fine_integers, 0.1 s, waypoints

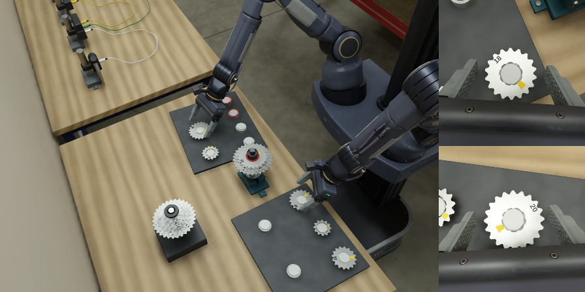R 574 -287 49, 57 8 -82, 14 -99 0, 92. L 414 139 58, 48 -25 -84, -46 -89 0, 86. Base. Camera 844 631 1123, -21 -58 -78, -90 44 -8
57394,-28698,4929,-29489,-2055,-9401,9211,41396,13904,5790,28120,-6881,8186,8592,0,0,0

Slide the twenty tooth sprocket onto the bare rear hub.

57553,-28770,3437,-29409,-2097,-9399,9211,41434,13932,5838,28115,-6875,8178,8592,9,26,1
